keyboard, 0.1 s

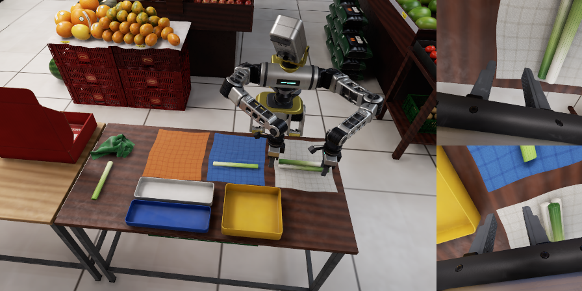R 247 1027 887, 0 100 0, 21 0 98, 40. L 476 1027 838, 0 100 0, 21 0 98, 39. Base. Camera 1159, 0 72 69, 100 0 0

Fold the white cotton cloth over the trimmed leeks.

B -5 0 2.0
